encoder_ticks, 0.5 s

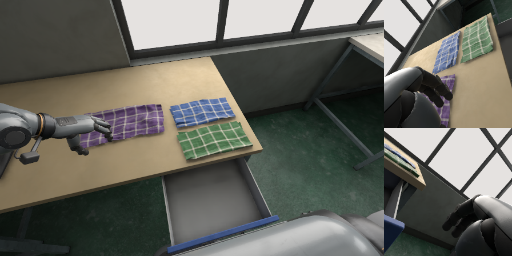R joints -50 90 -61 118 -83 -88 161, 127 -380 749, 46 -18 -87, 81 -32 49, 50, tips 16 13 123, 27 80 125, 6 80 124, -16 80 121. L joints 65 96 -79 132 100 -31 -18, 493 200 892, 2 -4 -100, -49 87 -5, 59, tips 17 -9 124, 27 -85 125, 6 -85 125, -16 -85 121. Torso joints 605. Base. Head -14 52. Camera 142 -18 1354, 59 -15 -80, -24 -97 0
1479,3069,1358,3387,1103,1051,3877,50,16,13,123,27,80,125,6,80,124,-16,80,121,2791,3144,1154,3550,3190,1698,1846,59,17,-9,124,27,-85,125,6,-85,125,-16,-85,121,605,0,0,2048,1888,2639

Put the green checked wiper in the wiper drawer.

1522,3381,1424,3567,1279,1204,3929,55,16,11,123,27,82,125,6,81,124,-16,82,121,2790,3144,1153,3550,3191,1699,1844,60,17,-9,124,27,-85,125,6,-84,125,-16,-84,121,606,0,0,2048,1888,2639
